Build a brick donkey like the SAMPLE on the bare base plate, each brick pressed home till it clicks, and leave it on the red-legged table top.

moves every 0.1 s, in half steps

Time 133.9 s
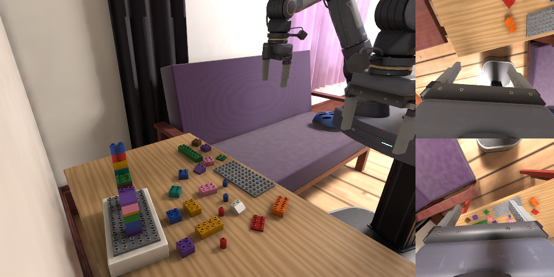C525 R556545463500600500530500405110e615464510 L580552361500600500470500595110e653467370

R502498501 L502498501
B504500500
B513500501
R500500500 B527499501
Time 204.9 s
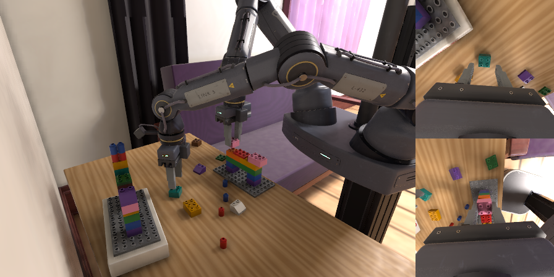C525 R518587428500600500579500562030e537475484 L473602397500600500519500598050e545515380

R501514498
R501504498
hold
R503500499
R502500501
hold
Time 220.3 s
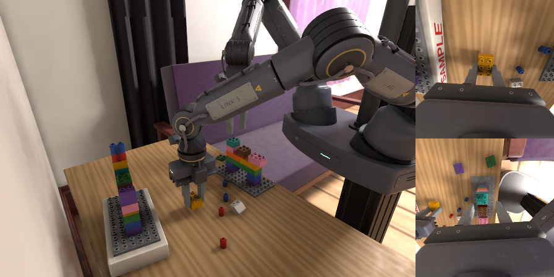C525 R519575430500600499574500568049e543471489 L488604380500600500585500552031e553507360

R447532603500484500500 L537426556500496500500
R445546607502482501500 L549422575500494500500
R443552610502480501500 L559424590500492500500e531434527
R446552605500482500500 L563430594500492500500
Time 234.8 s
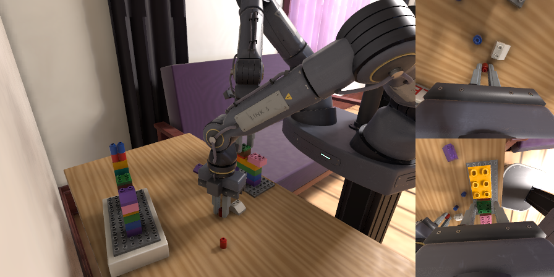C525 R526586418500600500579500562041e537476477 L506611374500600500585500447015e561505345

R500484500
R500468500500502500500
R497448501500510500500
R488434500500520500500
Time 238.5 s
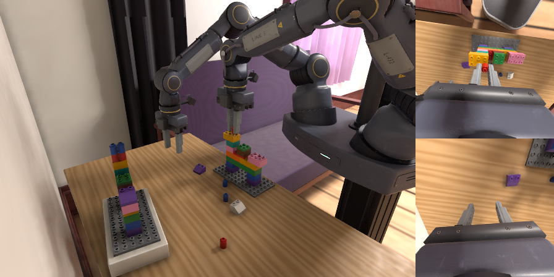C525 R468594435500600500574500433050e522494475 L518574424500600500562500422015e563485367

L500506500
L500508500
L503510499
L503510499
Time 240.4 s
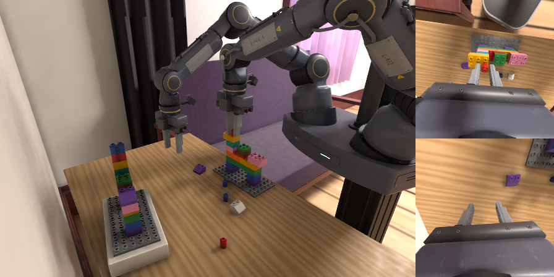C525 R468594435500600500574500433050e522494475 L517576424500600500562500422021e562486368

L503482499
L503468499
L500452493500498500500
R503500499 L498446480500494500500
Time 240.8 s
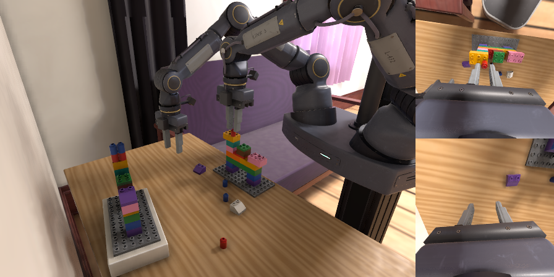C525 R468594435500600500574500433050e522494475 L517570424500600500562500422021e564484367

R514500496 L495462453500490500500
R530500492 L492486426500486500512
R552502486 L488518401500478500500
R568504482 L484538384500472500500e516514440
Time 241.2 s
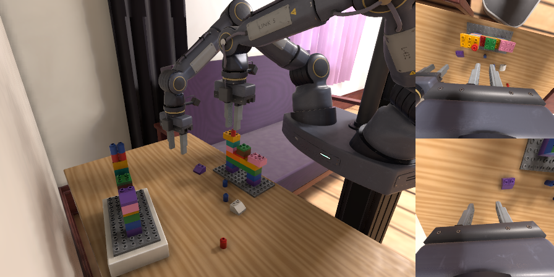C525 R473595433500600500574500433050e524492474 L515567410500600500570500429021e570482360

R579510479 L483552374500466500500
R579516479 L483558374500462500500
R563524483 L484560375500462500500
R540526491 L483560377500462500500
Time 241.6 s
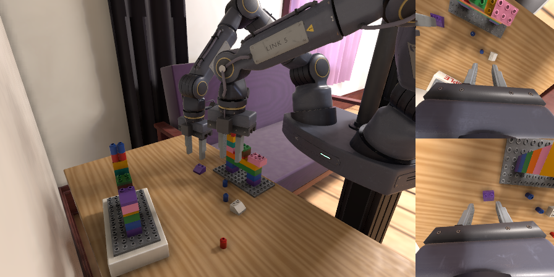C525 R488598429500600500574500433050e528486472 L512579384500600501586500449033e573486348

R518522497 L482560376499464502500
R506512497 L482560379497466501500
R503506499 L486560393498472499500
L489558408500478500500
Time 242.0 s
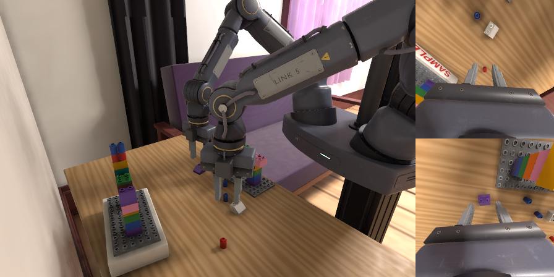C525 R490602429500600500574500433050e527487470 L508591359500600500596500471033e573493340

L491554435499484502500
L496542463499490502500
L498528487
L499514497
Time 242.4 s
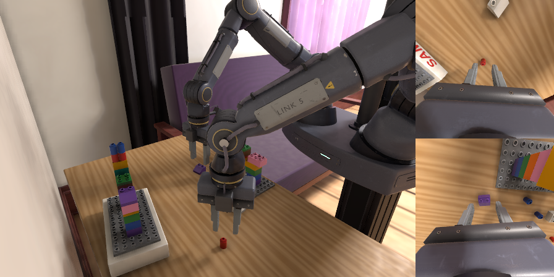C525 R490602429500600500574500433050e527487470 L507601350500600500598500479033e571499336

L501506503
hold
hold
L502498501
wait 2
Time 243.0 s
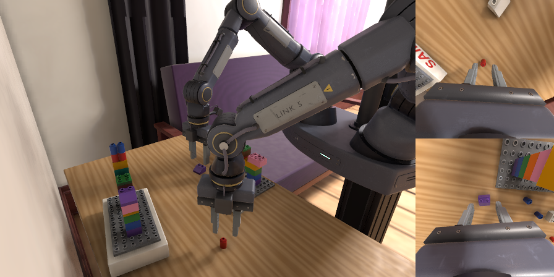C525 R490602429500600500574500433050e527487470 L507602350500600500598500479033e571499336

R501508503
R501518503
R501532503
R502538501
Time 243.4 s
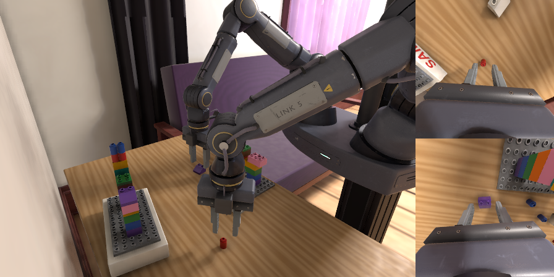C525 R490607429500600500574500433050e526490469 L507602350500600500598500479033e571499336

R502534501
R502520501500500500460
R501510503500500500460
R501504503500500500460
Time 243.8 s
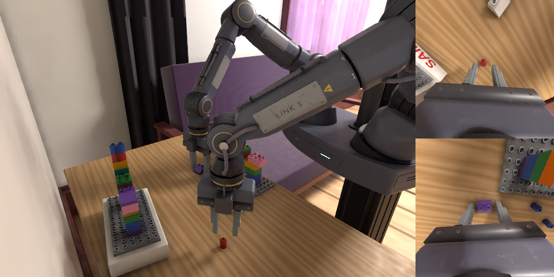C525 R490611429500600500574500433050e524493468 L507602350500600500598500479033e571499336

hold
hold
hold
hold
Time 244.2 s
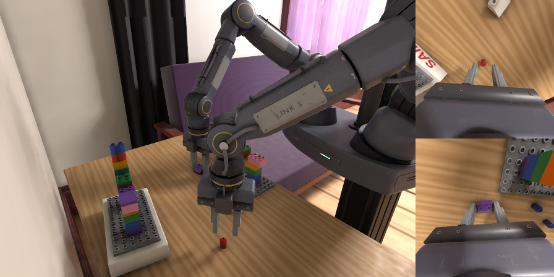C525 R490611429500600500574500433033e524493468 L507602350500600500598500479033e571499336

R502498501500500500460
hold
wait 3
R501484498
R505466496500496500500e507484511
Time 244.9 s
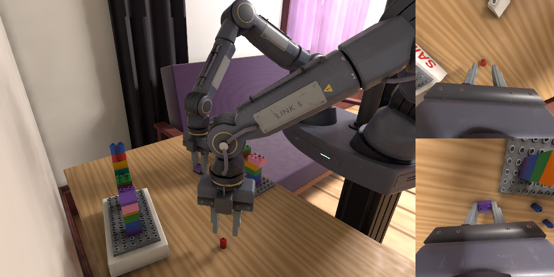C525 R490610429500600500574500433030e524492468 L507602350500600500598500479033e571499336

R515446478500484500500e516474509
R528436459500468500500e521470500
R544430433502446501500e523472488
R558428416500430500500e524476482
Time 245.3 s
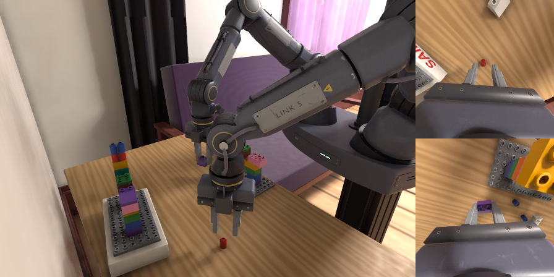C525 R495598421500600500587500451030e528486469 L507602350500600500598500479033e571499336

R568432419500422500500e524478482
R577432431500418500500
R586434455500418500500
R597436473500418500500
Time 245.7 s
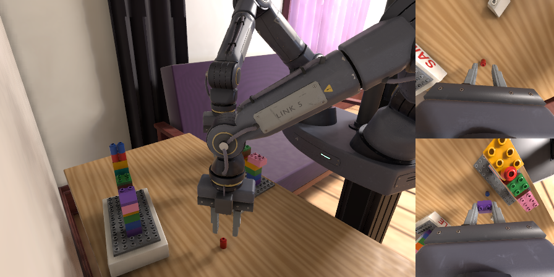C525 R511584407500600500600500506030e534480467 L507602350500600500598500479033e571499336

R600442491500424500500
R597456503501434498500
R582484506501452498500
R564512505501464498500
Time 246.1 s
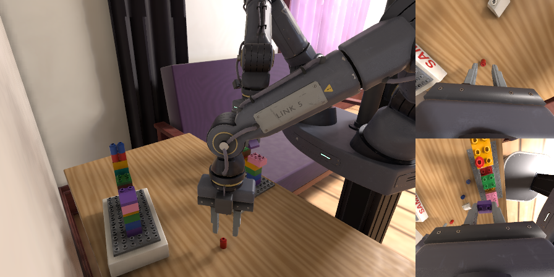C525 R530576406499600501586500552030e541474470 L507602350500600500598500479033e571500336

R536534502500478500500
R517542503498486499500
R505532503
R503518502500498500500
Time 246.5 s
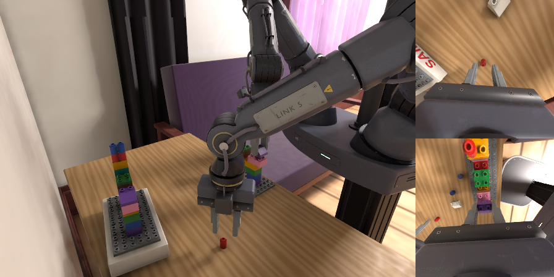C525 R535583406500600500579500561030e539476468 L507602350500600500598500479033e571500336

R502504501
hold
hold
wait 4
R502500501 L497508501
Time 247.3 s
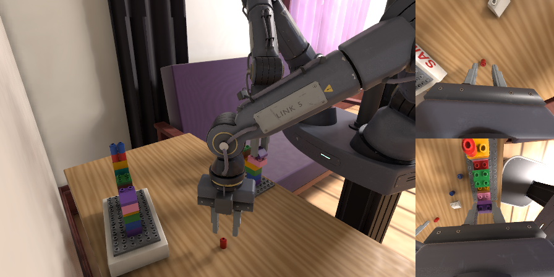C525 R535583406500600501579500561030e539476467 L507602350500600500598500479033e571500336

R502502501500498500500 L496518500
R500506500 L496532500
R500508500 L498538499
R502508501 L500532500
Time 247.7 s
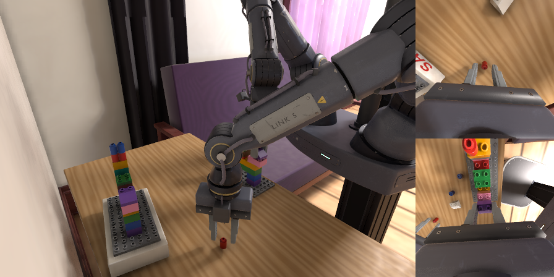C525 R535585406500600501578500562030e538477467 L506608350500600500598500479033e568504336

R502508501 L502520501500500500468
R503514502
R503520502 L502504501
R502518501
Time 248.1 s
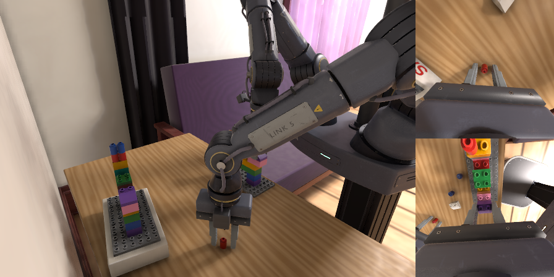C525 R535586406500600501578500562030e538477466 L506611350500600500598500479033e567505336

R501520503
hold
hold
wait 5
R501510503500500500510
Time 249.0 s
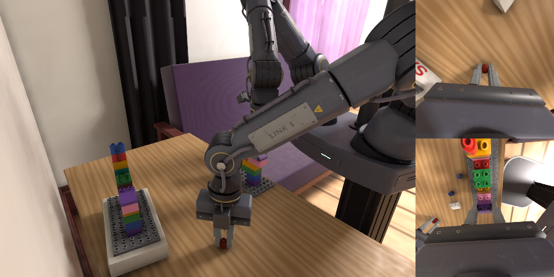C525 R535586406500600501578500562030e538477466 L506611350500600500598500479015e567506336

R502504504
R502502504
hold
R502498501
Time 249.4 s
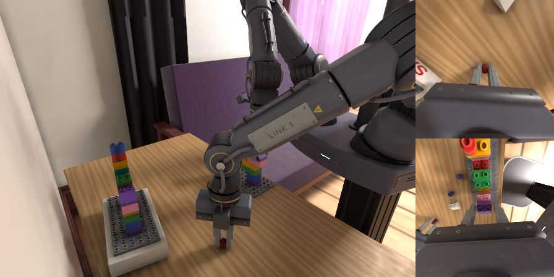C525 R535586406500600501578500562040e538477466 L506611349500600500598500479015e567505336

hold
hold
R502496501
R502486501
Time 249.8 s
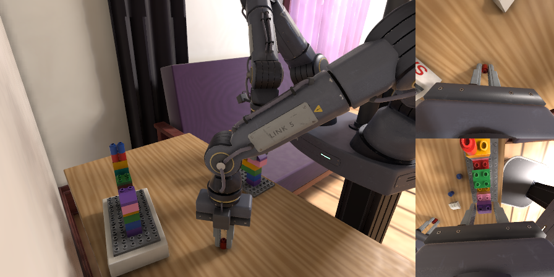C525 R535586406500600501578500562040e538477466 L506611349500600500598500479015e567505336

R502470501 L501496503
R498450503 L501484503
R492436509 L501468505e509488496
R478432522500498500500 L507448520500504500500
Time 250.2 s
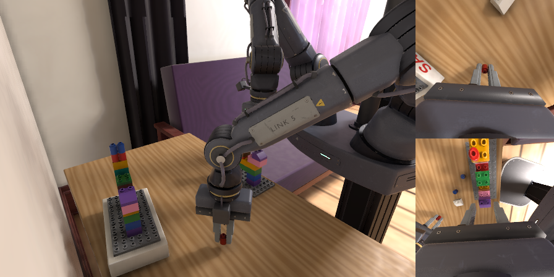C525 R533575407499600501578500562040e541473471 L506607350500600500598500479015e568504336

R460438537 L509434540500508500500
R439456557500496500500 L515420566500514500500
R422472571500494500500 L517414586500518500500
R412488581500494500500 L522412598500520500500
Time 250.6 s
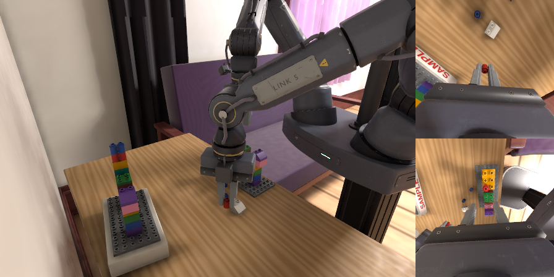C525 R520567419500600500576500565040e543471482 L508590365499600500595501468015e572493340

R407500585500494500500 L523412601500522500500
R407508585500494500500 L524414599500524500500
R407512585500494500500 L523414601501526498500
R408516583500494500500e476528542 L524414602501528498500
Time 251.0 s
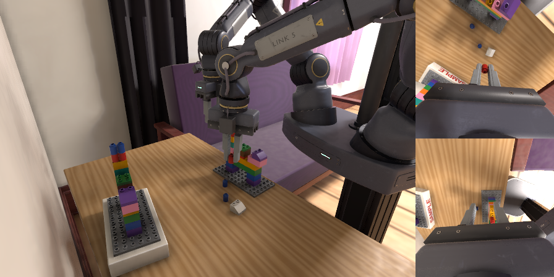C525 R500568436500600500573500568040e540473493 L513572385500600500588500452015e575483348

R410520580499494502500 L523412604501528498500
R423526569 L523414601500528500500
R441528554501496503500 L524416599500526500500
R465530533 L524424599500524500500
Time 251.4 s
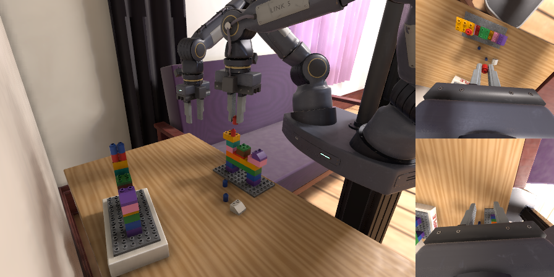C525 R485574449500600500571500571040e535479499 L517555406500600500577500436015e576477357

R481526517 L523438596500522500500
R494516506500500500500 L520468585500518500500
L517498570500514500500
L515532555501512498500e471520522
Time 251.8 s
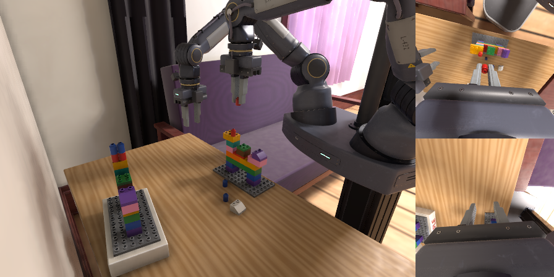C525 R483577451500600500571500571040e533481499 L521550423500600499568500427015e573476366

L510560538502512501500e467526513
L508584523502512501500
L505592512500510500500
L504578505500506500500
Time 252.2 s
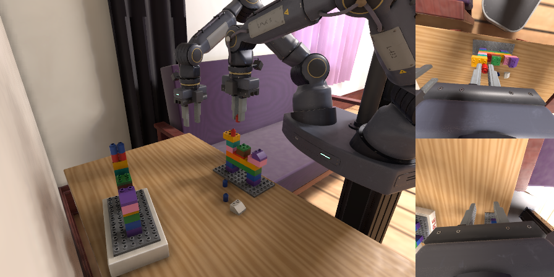C525 R483577451500600500571500571040e533481499 L521567428501600500563499422015e566481368

L504556500
L503530499
L503516499
L501504498
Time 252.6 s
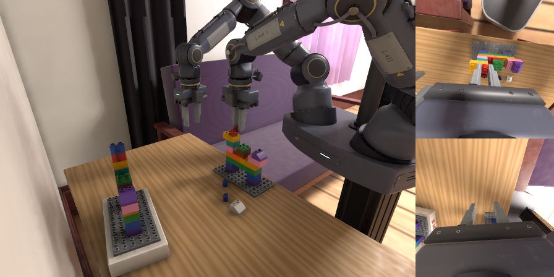C525 R483577451500600500571500571040e533481499 L522573428500600500562500422015e564484369

hold
hold
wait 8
L499500497
L498502496
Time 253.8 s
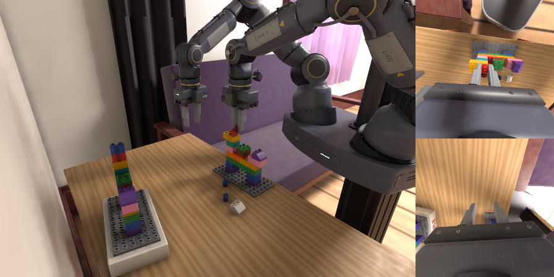C525 R483577451500600500571500571040e533481499 L521574428500600500562500422015e563484369

L498502496
L501504498
L503504499
L503506499
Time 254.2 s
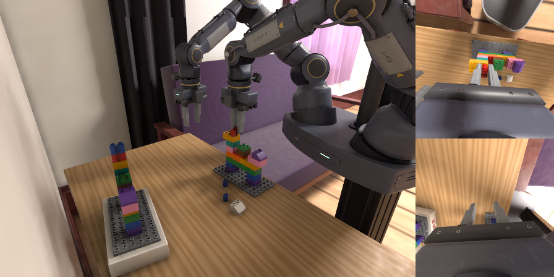C525 R483577451500600500571500571040e533481499 L521574427500600500562500422015e563485369

L503506499
L503508499
L503510499
R503498499 L503512499
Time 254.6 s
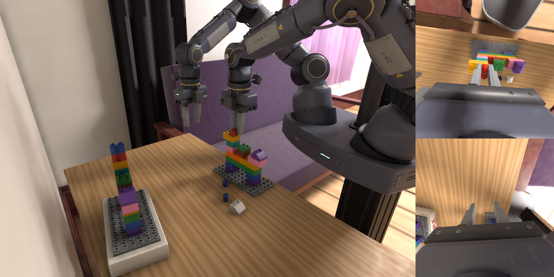C525 R483577451500600500571500571040e533481499 L521576427500600500562500422015e563485369

L503510499
hold
R501498498
hold
hold
hold
L503506499500500500510
L503500499500500500506
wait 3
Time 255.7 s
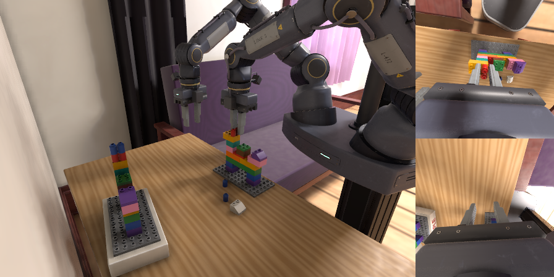C525 R483577450500600500571500571040e533481499 L521576427500600500562500422021e563485369

hold
hold
L503496499
L503484499
L501470498
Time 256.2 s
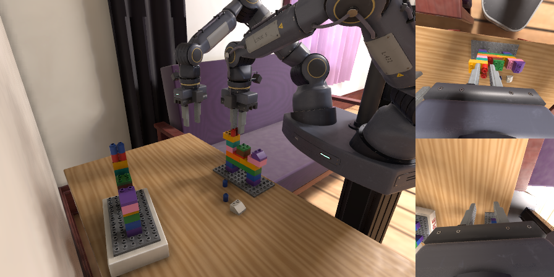C525 R483577450500600500571500571040e533481499 L521574427500600500562500422021e563485369

L498452492
L493442480
L481444457
L470458436
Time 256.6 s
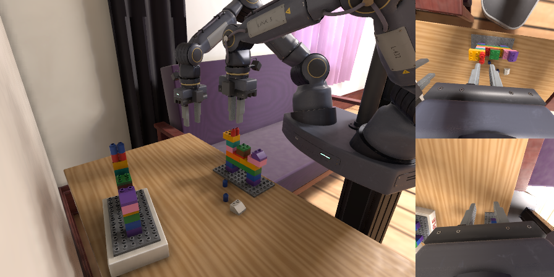C525 R483577450500600500571500571040e533481499 L518564421500600500562500422021e567481366

L468482431
L472504437
L480542451500502500500
L484574463500502500512
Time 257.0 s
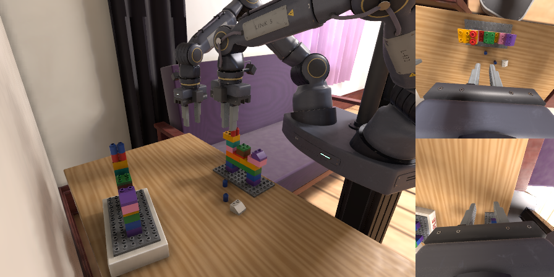C525 R483577450500600500571500571040e533481499 L512568410500600500562500421021e568483360

L491606476e464550486
L495618485
L499614495
L501598498
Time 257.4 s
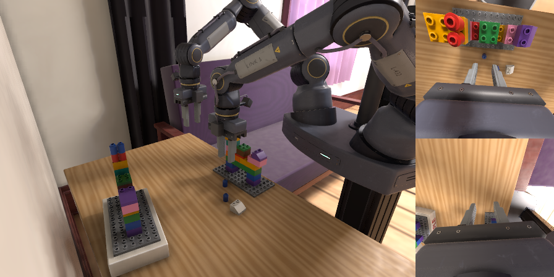C525 R483577450500600500571500571040e533481499 L511591407500600500561500421033e561493358

L503578499
L503554499
L503530499
L502516501
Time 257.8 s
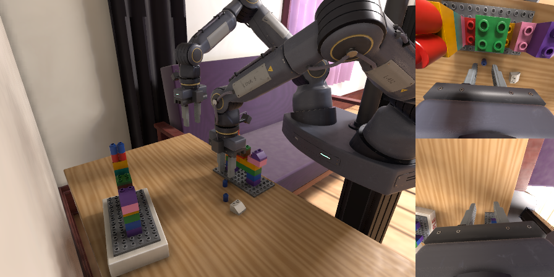C525 R483577450500600500571500571040e533481499 L511601407500600500562500421033e556499359

hold
L502502501
hold
L503500499
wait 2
L498506499
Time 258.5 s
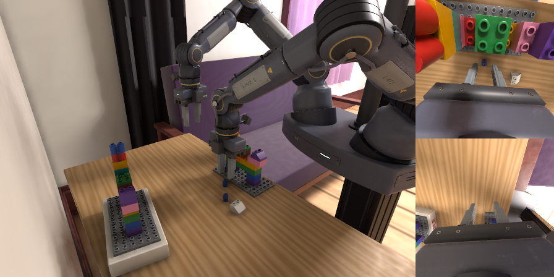C525 R483577450500600500571500571040e533481499 L511602407500600500562500421033e556500360

L497518498
L497532498
L498538499
L502532501
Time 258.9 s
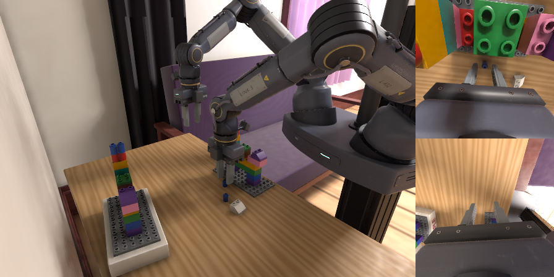C525 R483577450500600500571500571040e533481499 L510608407500600500561500421033e554503360

L503520499500500500468
L503510499
hold
hold
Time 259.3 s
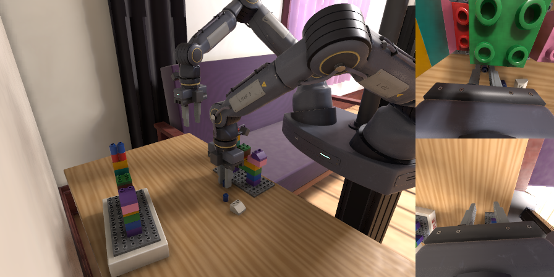C525 R483577450500600500571500571040e533481499 L510611407500600500562500421015e553505361

hold
hold
hold
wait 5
L501484498
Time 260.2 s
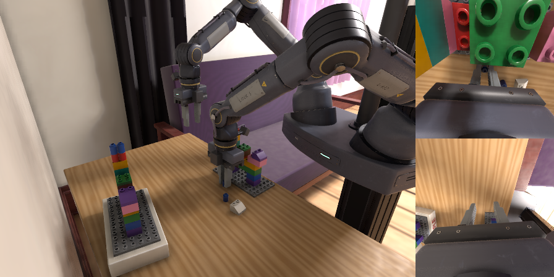C525 R483577450500600500571500571040e533481499 L510611407500600500561500421015e553505361

L503466499
L502440501
L503418502
L503392506e532452489
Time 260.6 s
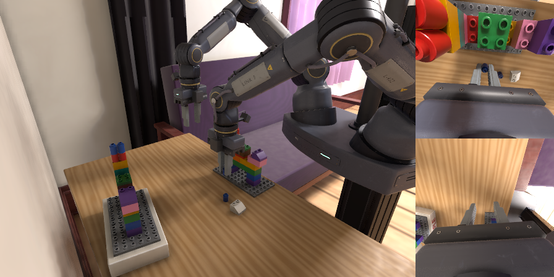C525 R483577450500600500571500571040e533481499 L510597407500600500561500421015e557499360

L507376511
L511372520
L515376534
L522394550
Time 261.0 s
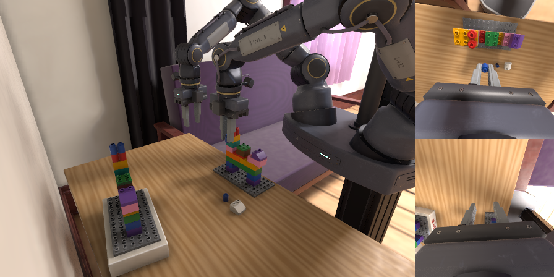C525 R483577450500600500571500571040e533481499 L512572412500600500561500421015e564487360

L528420560
L527454557
L521482547
L513512529
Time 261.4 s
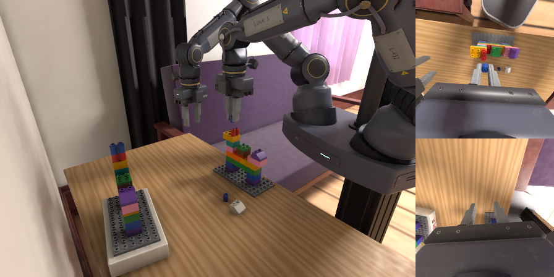C525 R483577450500600500571500571040e533481499 L517563423500600500561500421015e566482366

L508530514
L503528502
L503514499
L503506499
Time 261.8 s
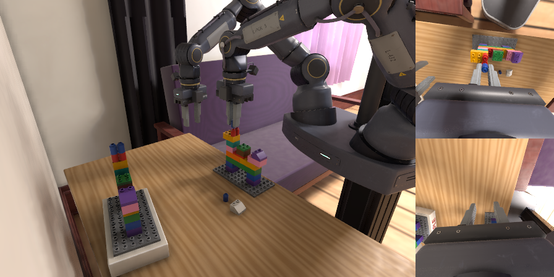C525 R483577450500600500571500571040e533481499 L517568424500600500562500421015e564484367

L503502499
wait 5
L503500499
L503502499
L503504499
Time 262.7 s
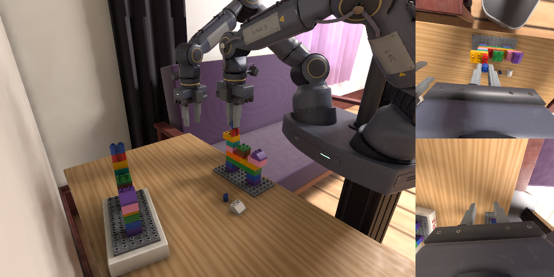C525 R483577450500600500571500571040e533481499 L517569424500600500561500421015e564484367

L501508498
L501510498
L503510499
L503508499
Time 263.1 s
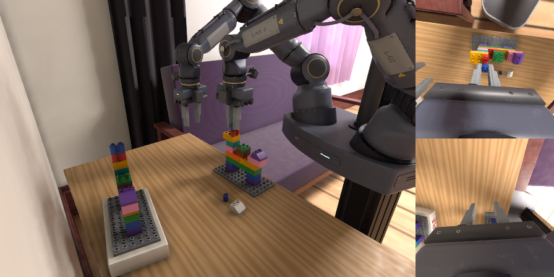C525 R483577450500600500571500571040e533481499 L517571424500600500561500421015e564484368

L503510499
L503508499
L503510499
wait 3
L503504499500500500510
L503500499500500500506
hold
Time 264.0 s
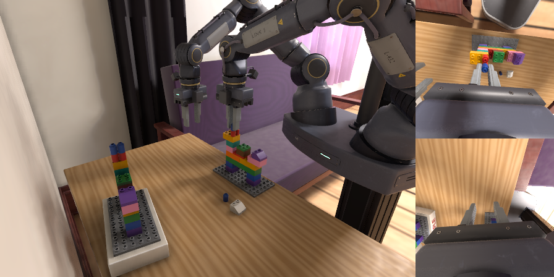C525 R483577450500600500571500571040e533481499 L517571424500600500561500421015e564485368

hold
hold
hold
hold
L503496499
